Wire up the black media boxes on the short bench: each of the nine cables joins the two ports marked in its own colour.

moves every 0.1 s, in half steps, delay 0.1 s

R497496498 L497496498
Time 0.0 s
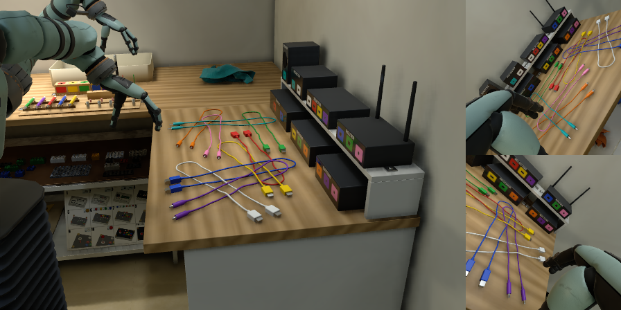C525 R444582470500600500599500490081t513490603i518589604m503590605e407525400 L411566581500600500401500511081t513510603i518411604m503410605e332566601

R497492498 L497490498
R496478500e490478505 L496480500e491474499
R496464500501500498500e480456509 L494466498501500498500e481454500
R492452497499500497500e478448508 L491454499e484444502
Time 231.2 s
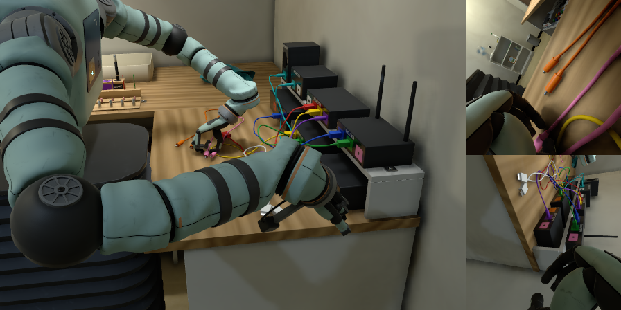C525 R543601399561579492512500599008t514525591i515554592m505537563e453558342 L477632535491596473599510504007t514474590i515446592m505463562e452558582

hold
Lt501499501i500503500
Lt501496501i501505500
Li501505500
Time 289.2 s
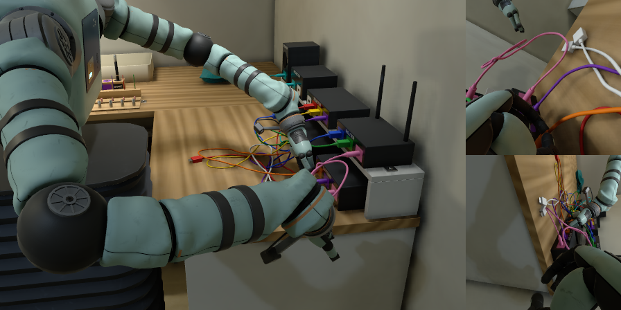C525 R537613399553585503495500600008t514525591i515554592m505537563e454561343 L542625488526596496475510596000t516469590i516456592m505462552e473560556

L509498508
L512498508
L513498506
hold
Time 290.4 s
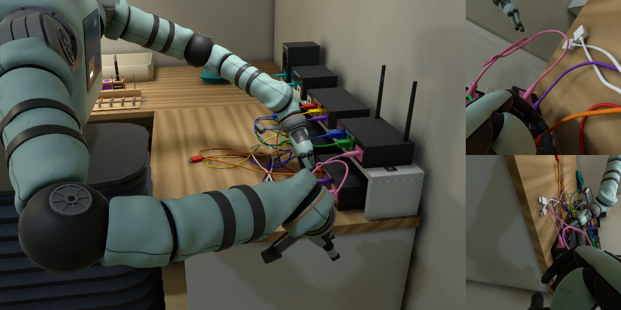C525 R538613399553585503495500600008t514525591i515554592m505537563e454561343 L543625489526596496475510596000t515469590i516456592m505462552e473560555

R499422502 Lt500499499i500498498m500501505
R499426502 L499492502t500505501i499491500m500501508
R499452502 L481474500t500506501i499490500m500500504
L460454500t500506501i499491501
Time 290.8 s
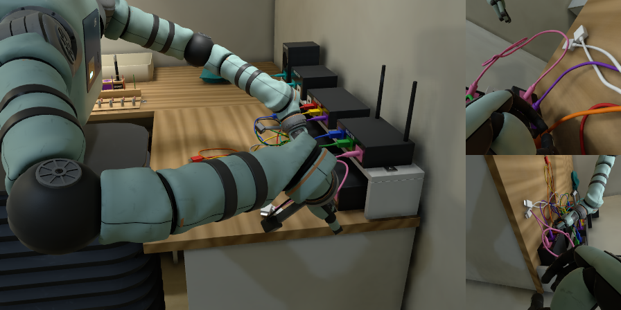C525 R538599399553584503495500600008t514525591i515554592m505537563e455552340 L543625489526596496475510596000t515471590i516453591m506463557e473560556

L435450516501500498500t499503500i499496500m500500502
L422454536503500495500i500499500m500500503
L438456567504500491500i500501500m500500503
L462456592506500487500e450454577
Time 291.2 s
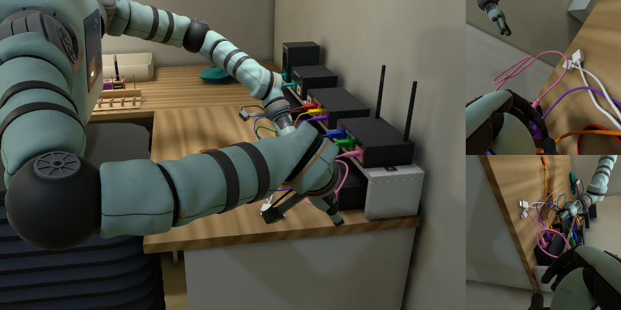C525 R538597399553585503495500600008t514525591i515554592m505537563e455551340 L531615492529596498475510596009t515475590i514445592m506463561e469552568

L479456603508500488500
L485458605508500488500t500499500
L487458606507500485500
L487456606507502485500
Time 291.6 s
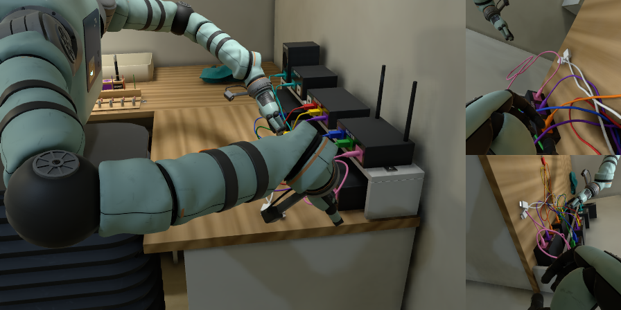C525 R538597399553585503495500600008t514525591i515554592m505537563e455551340 L525606513538592503475507597008t514475590i515446592m506463562e457541584

L485456605508502488500
L487458606509500487500
L488462604507500485500
L488470607507500485500
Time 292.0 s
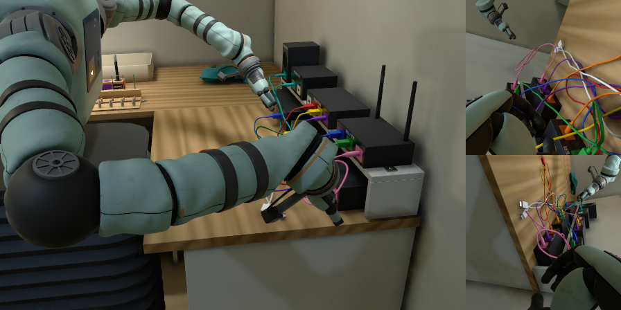C525 R537597399553585503495500600008t514525591i515554592m505537563e455551340 L523597537548587508477504597008t514475590i515446592m506463562e442532594

L488490607507500485500
L487512601509500487500
L490536582508500488500
L493550555505502492500
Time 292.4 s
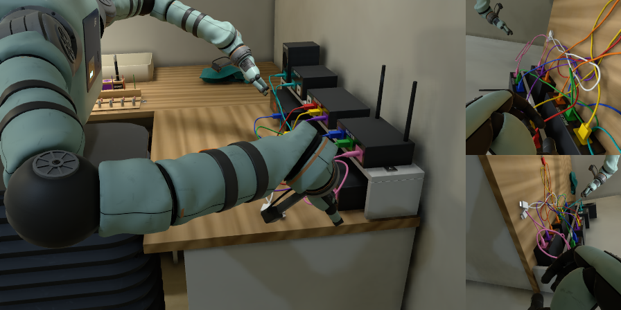C525 R537597399553585503495500600008t514525591i515554592m505537563e455551340 L520595560557581512477501597008t514475590i515446592m506463562e428531599

L496534528
L497510508501500498500
hold
hold
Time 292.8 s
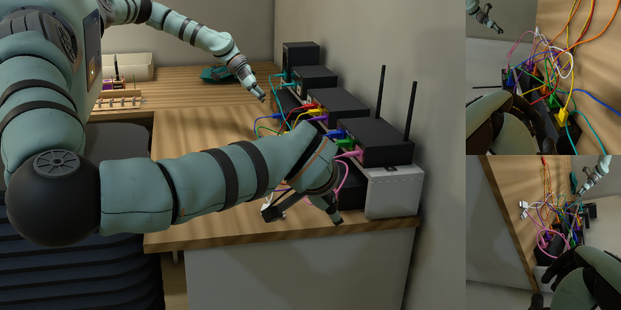C525 R538597400553585503495500600008t514525591i515554592m505537563e455551340 L519602568560579513478500598008t514475590i515446592m506463562e425537599

hold
hold
hold
L499496497
hold
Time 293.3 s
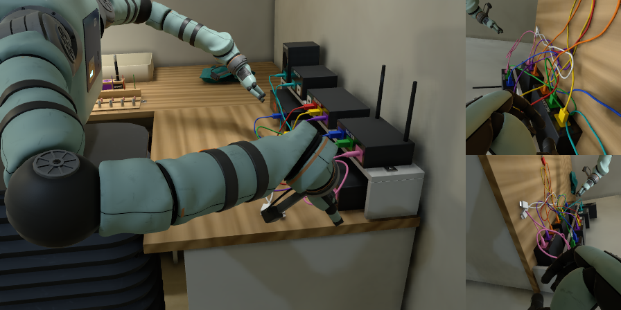C525 R538597399553585503495500600008t514525591i515554592m505537563e455551340 L519602567560579514478500597008t514475590i515446592m506463562e425536599

hold
hold
B500502500
B500509500
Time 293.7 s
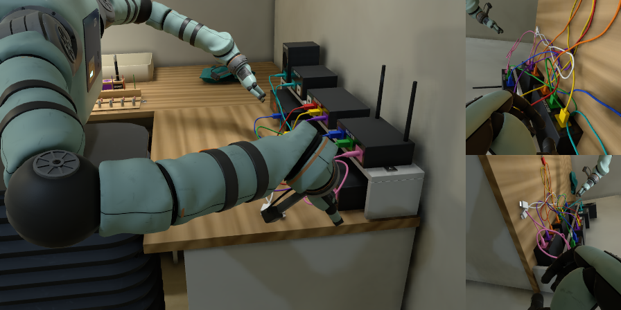C525 R538597399553585503495500600008t514525591i515554592m505537563e455551340 L519602567560579514478500597008t514475590i515446592m506463562e425536599

B500518500
L497500508 B500527500
B499536500
B499544500
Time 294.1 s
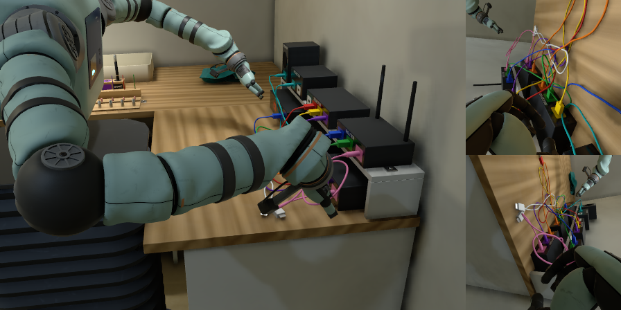C525 R536597408553585503495500600008t514525591i515554592m505537563e454551347 L518602576560579514478499597008t514475590i515446592m506463562e424536606

B499551500
B499557500
B499562500
B500565500
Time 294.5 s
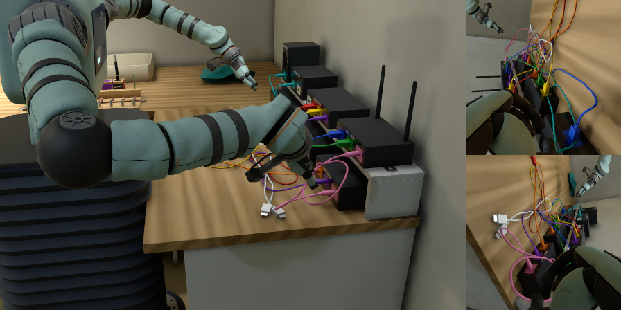C525 R533597431553585503495500600008t514525591i515554592m505537563e450551369 L514602599560579514478500597008t514475590i515446592m506463562e421536628

B500567500
B499568500
B499567500
B499566500
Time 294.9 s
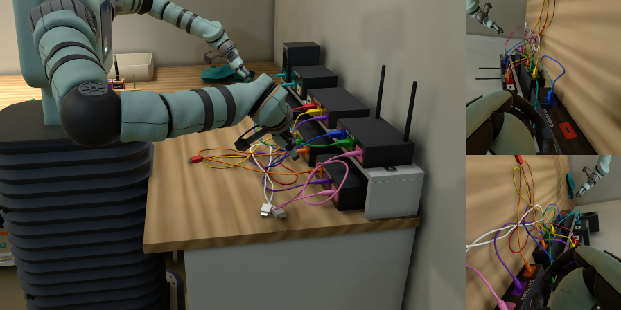C525 R529597461553585503495500600008t514525591i515554592m505537563e446551398 L510602629560579514478500598008t514475590i515446592m506463562e417536657

B499562500
B499557500
B500552500
B500545500
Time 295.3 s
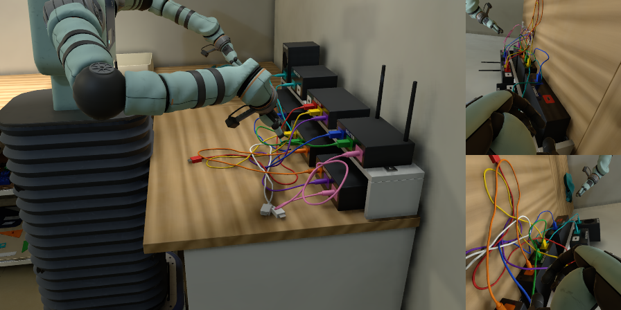C525 R524596488553585502495501600008t514525591i515554592m505537563e442551425 L506602656560579513478500598008t514475590i515446592m506463562e413536684

B499538500
B499529500
B500520500
B500510500
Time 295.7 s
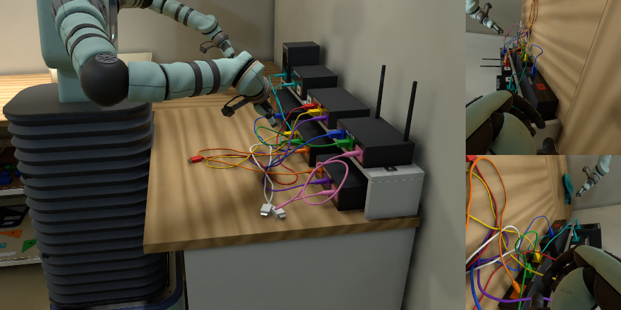C525 R522596503553585502495501600008t514525591i515554592m505537563e439551442 L504602671560579513478500598008t514475590i515446592m506463562e410536701

hold
hold
hold
hold
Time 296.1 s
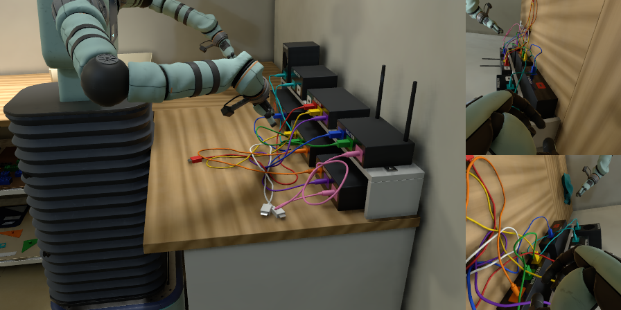C525 R522597504553585503495500600008t514525591i515554592m505537563e439551445 L504602671560579514478500598008t514475590i515446592m506463562e410536704

hold
hold
hold
hold
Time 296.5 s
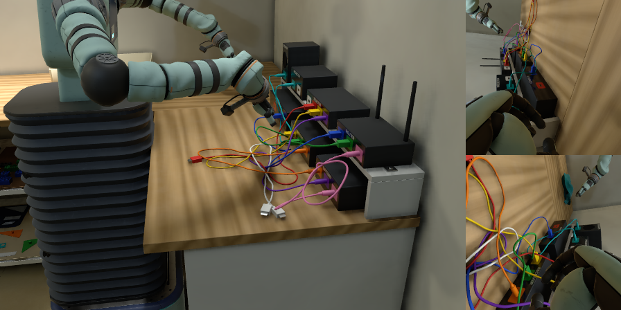C525 R522597504553585503495500600008t514525591i515554592m505537563e439551445 L504602672560579514478500598008t514475590i515446592m506463562e410536704

hold
R496502483501520503500
R495506471504542505500
R493506462506554506500
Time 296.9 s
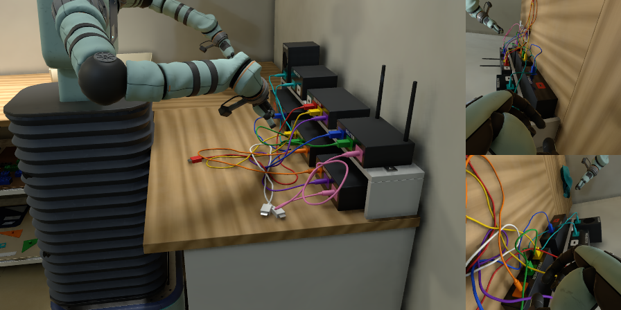C525 R522598501552585497505500600008t514525591i515554592m505537563e438550444 L504602672560579514478500598008t514475590i515446592m506463562e410536704

R493508455506560506500
R494510453506562506500
R494510453506562506500e479514496
R494510453507562504500e476534501
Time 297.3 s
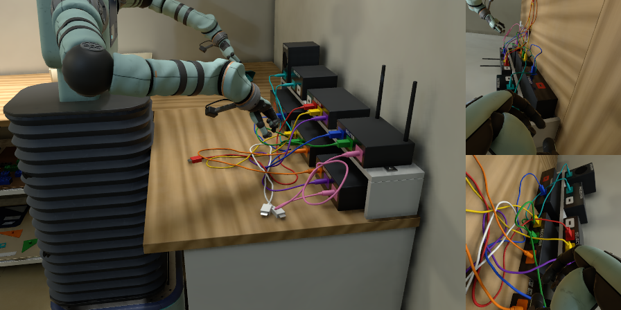C525 R521600491542588480548497588008t514525591i515554592m505537563e433545441 L504602672560579514478500598008t514475590i515446592m506463562e410536704

R494510453509562504500e476542504
R494508453508564503500
R493510452508564503500
R493510452509564501500
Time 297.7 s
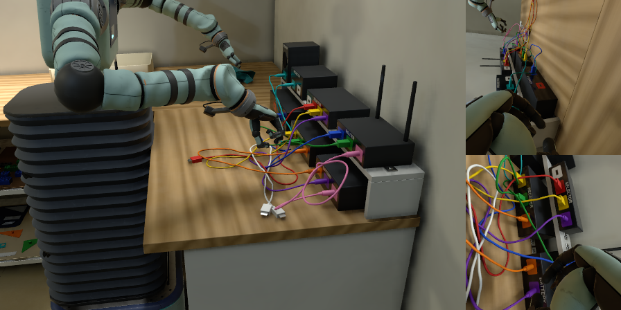C525 R520603481527591469583494555008t514525591i515554592m505537563e428553441 L504602672560579514478500598008t514475590i515446592m506463562e410536704

R493512452507564500500
R493512452508562498500
R493516452508562498500
R491522454507562497500
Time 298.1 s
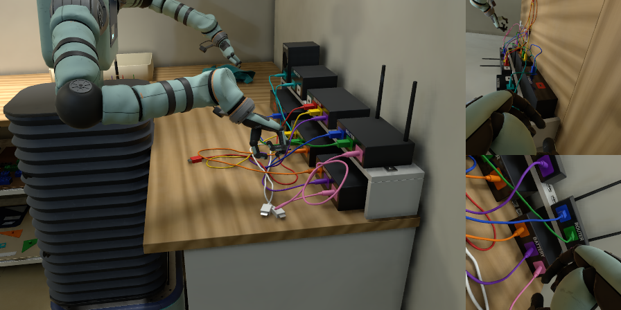C525 R518606470512594467599491511008t514525591i515554592m505537563e426562444 L504602672560579514478500598008t514475590i515446592m506463562e410536704

R492528457507560497500
R492544464505550496500
R495558475502536497500
R497556486500520500500
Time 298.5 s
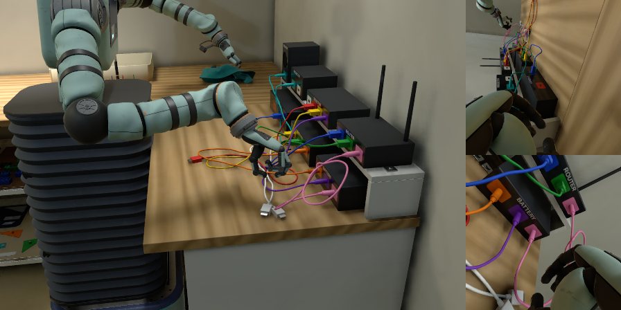C525 R517615461501595469595489470008t514525591i515554592m505537563e426572450 L504602672560579514478500598008t514475590i515446592m506463562e410536704

R498546496
R497524501
R497506501
hold
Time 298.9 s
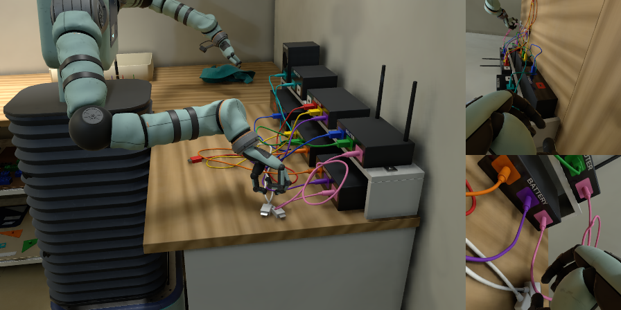C525 R517623461499595469593490465008t514525591i515554592m505537563e426577454 L504602672560579514478500598008t514475590i515446592m506463562e410536704

hold
R491496521500484500500
R486496544500466500500
R484496554500458500500
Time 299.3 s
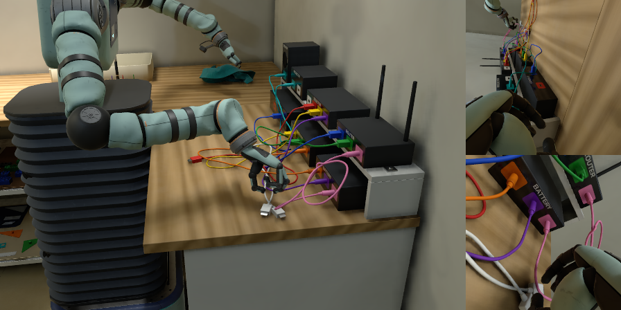C525 R516623464501595469596490473008t514525591i515554592m505537563e425577453 L504602672560579514478500598008t514475590i515446592m506463562e410536704

R483498556500456500500
R484498547500464500500
R488498533500474500500
R495498518503486499500
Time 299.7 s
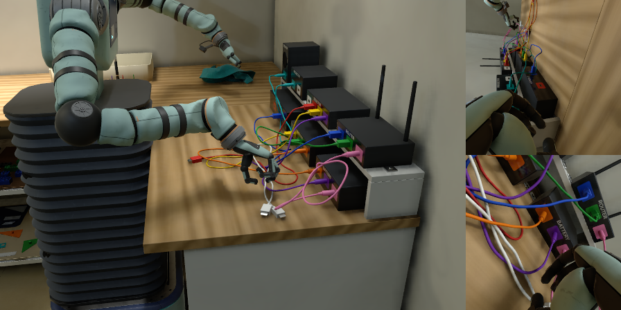C525 R513623474510595469599490502008t514525591i515554592m505537563e422573449 L504602672560579514478500598008t514475590i515446592m506463562e410536704

hold
hold
R498496499500500500500
R497496493500502500500t500496500i500503500
R490496463500514500500t499493500i499507500e493490493
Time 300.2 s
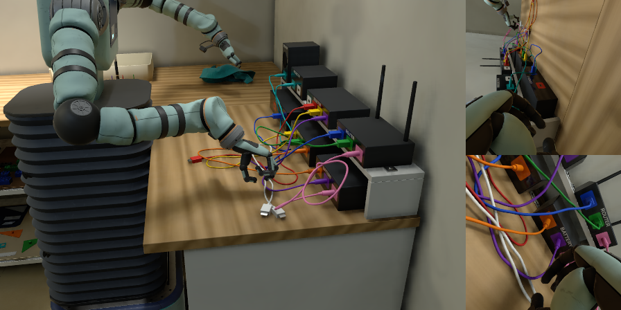C525 R512623476512595471599489505008t514525591i515554592m505537563e421572449 L504602672560579514478500598008t514475590i515446592m506463562e410536704

R484496428503530499500i499506500e483486489
R481496407504540500500
R482496403504540500500
R484496418503534499500
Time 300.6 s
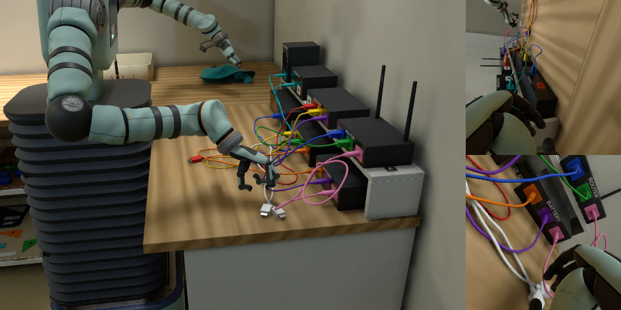C525 R510623463506596471598490486018t514519591i514560592m505537563e418570447 L504602672560579514478500598008t514475590i515446592m506463562e410536704

R487496442501526498500
R492496471
R495496492500504500500
hold
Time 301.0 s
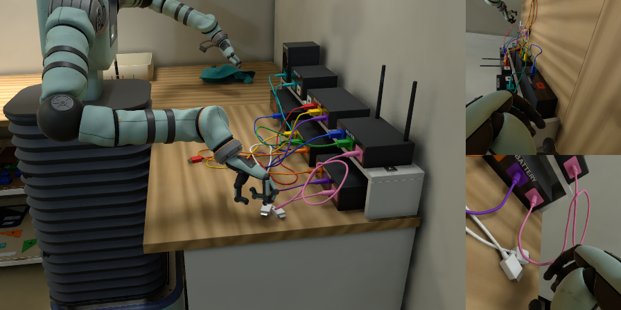C525 R508623449501596473594490468018t513518591i514561592m505537563e415569446 L504602672560579514478500598008t514475590i515446592m506463562e410536704

hold
R503518499504496498500
R507538497508494495500
R516540498506496494500
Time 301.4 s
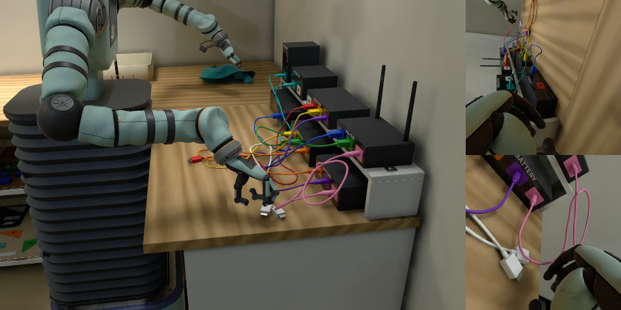C525 R508624449501597474594490468018t513518591i514561592m505537563e415569446 L504602672560579514478500598008t514475590i515446592m506463562e410536704

R524532503
R525518521
R518506535
R512504536t502500500
